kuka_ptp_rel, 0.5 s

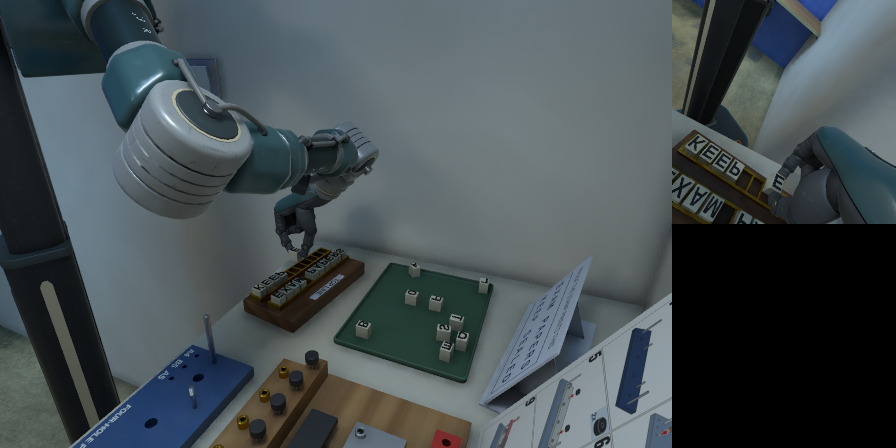R joints -5 57 -21 109 88 -78 -92, 292 -226 71, 0 1 -100, -37 93 1, 6, tips 15 33 124, 16 62 125, 6 45 63, -10 42 56, -22 41 51. Torso joints 832. Base. Camera -39 -849 439, 51 76 -41, 82 -57 -2

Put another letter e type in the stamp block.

PTP_REL {A1 0.73, A2 -1.53, A3 -0.74, A4 -2.60, A5 -0.78, A6 0.64, A7 -0.58}
GRIP(0.0)
